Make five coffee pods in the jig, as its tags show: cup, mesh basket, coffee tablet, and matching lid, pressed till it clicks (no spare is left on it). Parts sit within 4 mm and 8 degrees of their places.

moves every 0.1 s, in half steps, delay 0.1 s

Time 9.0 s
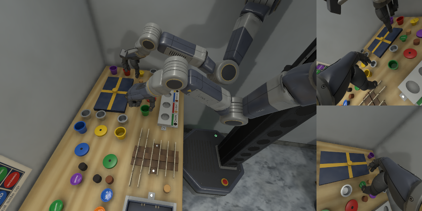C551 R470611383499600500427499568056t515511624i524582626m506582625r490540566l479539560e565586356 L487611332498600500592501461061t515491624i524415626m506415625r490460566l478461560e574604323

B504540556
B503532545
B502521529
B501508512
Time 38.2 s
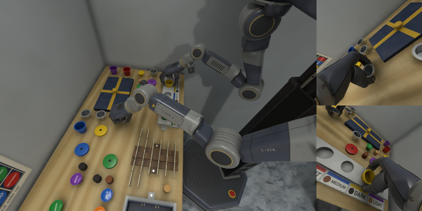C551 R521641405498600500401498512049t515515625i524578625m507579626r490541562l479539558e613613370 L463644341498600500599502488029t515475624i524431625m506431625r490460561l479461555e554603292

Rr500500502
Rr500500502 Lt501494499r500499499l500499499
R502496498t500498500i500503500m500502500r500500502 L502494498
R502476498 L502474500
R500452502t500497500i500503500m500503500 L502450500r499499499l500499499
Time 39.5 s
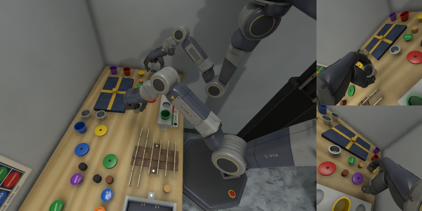C551 R496625416499600499402499518056t515511625i524582625m507582626r490541566l478539560e574619378 L484623344498600500592502460029t515475624i524431625m506431625r490457557l478459552e561608288

R406498540502508502500 L597506511500536498500
R406500542502508502500 L595510510500536498500
R406504542502508502500 L587514511500534498500
R408510541502508502500 L571516509500528498500
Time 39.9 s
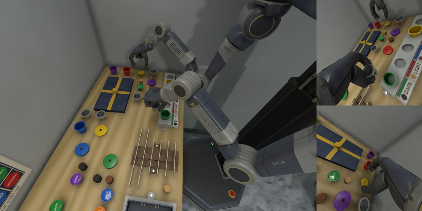C551 R472625426499600499403499525056t515511625i524582625m507582626r490541566l478539560e550611384 L507624347498600501575502434029t515475624i524431625m506431625r490457557l478459552e574615282

R419516536502506502500 L542510503
R436520528502504502500 L514504500500504500500
R464514515502504502500
hold
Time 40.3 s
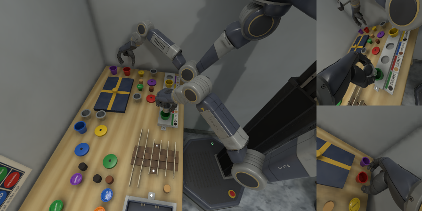C551 R456628433499600500404499528056t515511625i524582625m507582626r490541566l478539560e542606388 L514626348498600501568502427029t515475624i524431625m506431625r490457557l478459552e577616281

hold
R504500499
hold
hold
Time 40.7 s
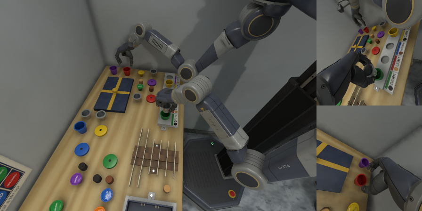C551 R455629434498600500404498529056t515511625i524582625m507582626r490541566l478539560e541605388 L514626348498600501568502427029t515475624i524431625m506431625r490457557l478459552e577616281

R502516498 L502512498
R504534497 L502524496
R504546497 L502528496
R502550496t500504500i500496500m500495500 L502526496
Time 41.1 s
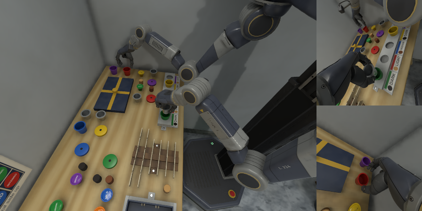C551 R455633434498600500404498529056t515511625i524582625m507582626r490541566l478539560e542606388 L514629348499600501568502427029t515475624i524431625m506431625r490457557l478459552e579617280

R502542498i500495500 L502522498
R502526498t500500499i500499500m500499500 L502518498
R502512498t500505499i499498500m500498499r500500499l500500499
Rt500502500i500499500m500499500r500499500l501500500
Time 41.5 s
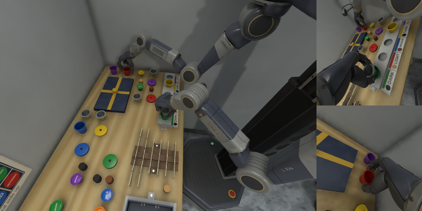C551 R455643433498600500404498529049t515514625i524578625m507578626r490541566l478539560e545608387 L514634348499600501568502427029t515475624i524431625m506431625r490457557l478459552e581618279

Rt500504500i500497500m500497500l500500499
Ri500497500m500497500l501500500 Lt501495500i499503500m500502500
Rt500510500i500489500m500489500 Lt500498500i500501500m500501500
Rt500503500i500499500m500498500 Lt500501500i500499500m500499500
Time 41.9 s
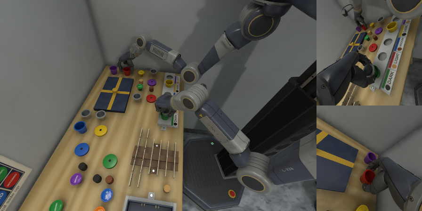C551 R455643433498600500404498529043t515518624i524576625m507576625r490540566l479539559e545608387 L514635348499600501568502427029t515475624i524431625m506431625r490457557l478459552e581618279

Rt500507499i500497499m500497499r500501498l500500498 Lt500502500i500498500m500498500
Rt500507498i499500499r500500497 Lt500503500i500497500m500497500
Rt500508499i499496500m499495499l500500497 Lt500504500i500496500m500495500
Rr500500497 Lt500508500i500492500m500493500r500500502l500501503
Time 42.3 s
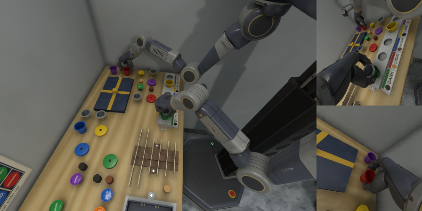C551 R455643433498600500404498529037t515521624i524573625m507573625r490540564l479539558e545608387 L514635348499600501568502427034t515477624i524429625m506428625r490457557l478459552e581618279

Rr500500497l501500498 Lm500494500r500503504l500501504
Rl501501498 L502500498r500501503l500501503
Ri500497499r500500497l500501498 Lr500500502
Lr500500502l501500502
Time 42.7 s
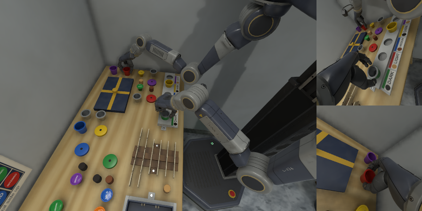C551 R455643433498600500404498529036t515521625i523572626m506572625r491540561l479539555e545608387 L514635348499600501568502427048t515485624i524421625m506421625r490459561l478460556e581618279

hold
Rr499501499l500501498 Lr500500502
Lr500500502l500500502
Lr500500502
Rr500501499 Lr500500502
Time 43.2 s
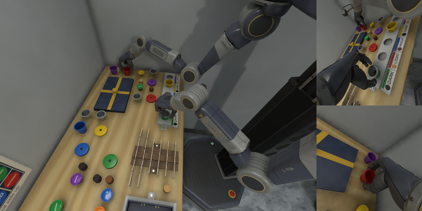C551 R455643433498600500404498529036t515521625i523572625m506572625r490541558l479541552e545608387 L514635348499600501568502427049t515485624i524421625m506421625r490459564l478460558e582618279

hold
Lr500501501l501501501
Lr500501501
hold
R502496498
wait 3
R502474498 L497474496t500503500i500497500m500497500
R504448497 L490452487t500496500i500504500m500504500
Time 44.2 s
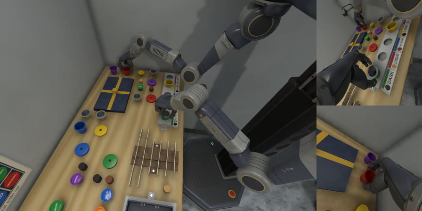C551 R455643433498600500404498529036t515521625i523572625m506572625r490541558l479541552e545608387 L514635348499600501568502427049t515485624i524421625m506421625r490460566l479461560e582618279

R507422493500498500500 L469454462t500495500i500505500m500505500
R514412484500494500500 L446468437
R538432458500488500500 L433482423t500496500i500505500m500505500
R559464435500484498500 L428494418t500496500i500504500
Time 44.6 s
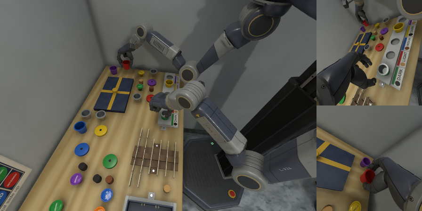C551 R456628432498600500404498527036t515521625i523572625m506572625r490541558l479541552e543606387 L507626340498600501568502427042t515482624i524425626m506425625r490460566l479461560e576616279

R570484424500484498500 L428498416m500502499r500500499l500499499
R574494423500484500500 L428498418500500500500m500501500r500500501
R575500421498482500500 L430498418t500497500i499502500m500502500r500500499
R573502421498482498500 L430498418t500499500i499500500m500500501r500500501
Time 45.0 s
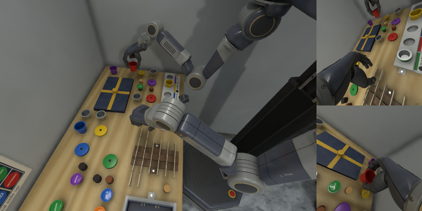C551 R470623417498600501401498516036t515521625i523572625m506572625r490541558l479541552e554613382 L490625322499600501568502427035t515478624i524428626m506428625r490460566l479461559e568613277

R573502421500482498500 L428498418l500500501
R573502421500482500500 L428498418i500499500
R573500421498482500500 L428498418
R575500421498482498500t499507499m501496499r500501500 L428500420
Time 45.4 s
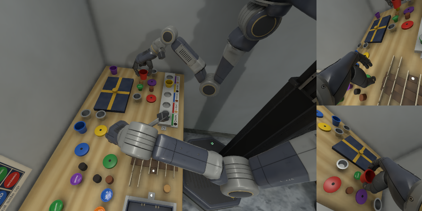C551 R488623397498600501400498501036t515521625i523572625m506572625r490541558l479541552e574619377 L472625301499600501568501427033t516477624i523429626m506428626r490460566l479461560e555606271

R575502421498482498500 L430504420
R573504421498484500500 L432508421
R571508422500484500500 L439514430
R570516426500484500500 L451518443
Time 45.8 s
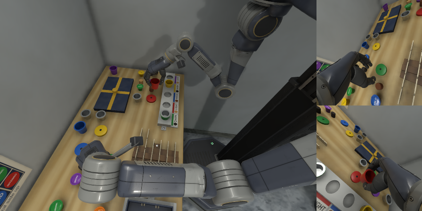C551 R502623382498600500401498489036t514521625i524572625m507572625r490542558l479541552e589620377 L458626286499600501568501427034t516477624i523428626m506428626r490460566l479461560e546598267

R563526436498484498500 L474514468
R549530450498488498500
R528518473500494500500
R509506491 L502498502
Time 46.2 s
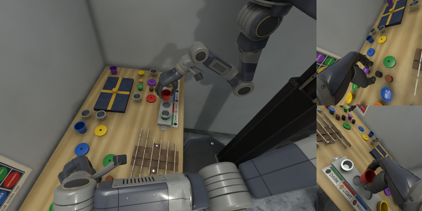C551 R515628368499600500402499478036t514521625i524572625m507572625r490542558l479541552e608616380 L451629277499600501568502427034t516477624i523428626m506428626r490460566l479461560e541592264

R500500498498498500500t501507499
hold
R502500502
hold
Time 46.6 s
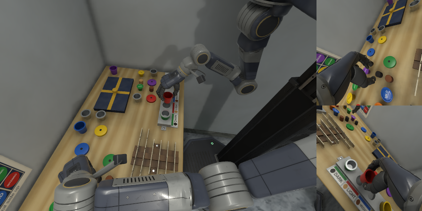C551 R516629366498600499403498477036t514521625i524572625m507572625r490542558l479541552e609615381 L450629278499600501568502427034t516477624i523428626m506428626r490460566l479461560e541592264

hold
hold
R502500500
R502502502 L502500502
L502498502
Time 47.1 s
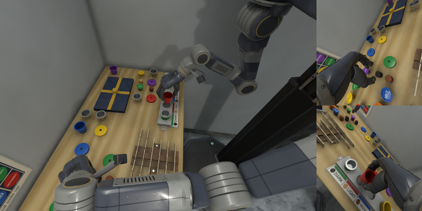C551 R516629367498600499403498477036t514521625i524572625m507572625r490542558l479541552e609615381 L450629278499600501568502427034t516477624i523428626m506428626r490460566l479461560e541592264

Rt502508499
hold
hold
R500516500 L502516500
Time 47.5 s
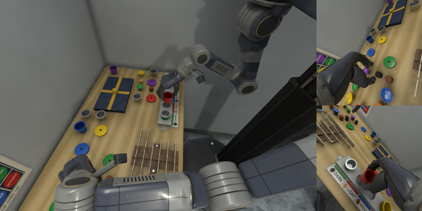C551 R516629367499600499403498477036t516521625i524572625m507572625r490542558l479541552e610615381 L450629278499600501568502427034t516477624i523428626m506428626r490460566l479461560e541592264

R500532500 L502534500
R502540500 L504548501
R502538500 L502550500t499496500i500505500m500505500
R502532498 L502540500t500496499i500502499m500503499r500500499l500500499
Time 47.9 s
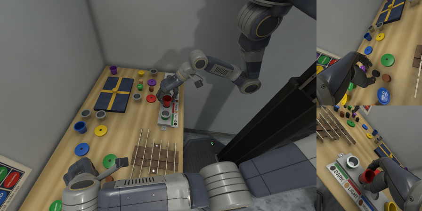C551 R516637367499600499403499477036t516521625i524572625m507572625r490542558l479541552e613614381 L451637278499600501568501427033t515477624i523429626m506428626r490460566l479461560e542593264

R502524498 L502526500t500492498i500504499m500504498r500500497l500500497
R502512500502502502500 L502514500t500499500i500501500m500501500r500500499l500501500
Rt500507499 Lt500497500i500503500m500503500r500500499l501500499
R502498500500500500500 Lt500497500i500503500m500503500r500500497l501499498
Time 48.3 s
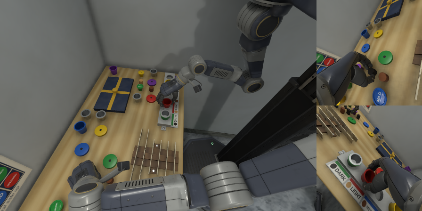C551 R516641367498600500403498478036t516521625i524572625m507572625r490542558l479541552e616612382 L450643278499600501568502427024t515472624i523433625m506433625r490460565l479461559e543594265

Rt500505499i500498500m499497499 Lt500497500i500505500m500505500r500500501l500500501
Rt500502500i500499500m500499500 Lt500502500i500509500m500504500
Rt500499500i500501500m500501500 Lt500499500i500499500m500501500
Rt500498500i500502500m501502500 Lt501493498i500499499m500501499r500499498l500500498
